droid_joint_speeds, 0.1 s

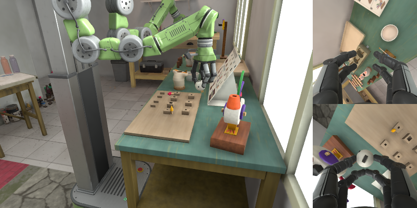R joints -18 10 66 39 60 -153 -49, 555 -55 198, 2 -6 -100, -65 76 -6, 35, tips 18 -24 146, 18 26 146, -18 6 141, -18 -5 140. L joints 63 -9 85 56 61 -125 21, 387 626 321, 49 30 -82, -70 -43 -57, 40, tips 18 28 146, 18 -28 147, -18 -28 146, -18 28 146. Torso joints 719. Base. Camera 611 -917 490, -27 87 -41, 96 28 -4

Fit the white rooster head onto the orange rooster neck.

[0.10, 0.26, -0.20, -0.01, 0.01, -0.21, -0.62, 0.84, 0.000, 0.000, 0.000, 0.000, 0.000, 0.000, 0.000, 0.000, 0.000, 0.000, 0.000, 0.000, 0.00, 0.00, 0.00, 0.00, 0.00, 0.00, 0.00, 0.68, 0.000, 0.000, 0.000, 0.000, 0.000, 0.000, 0.000, 0.000, 0.000, 0.000, 0.000, 0.000, 0.000, 0.000, 0.000, 0.00]
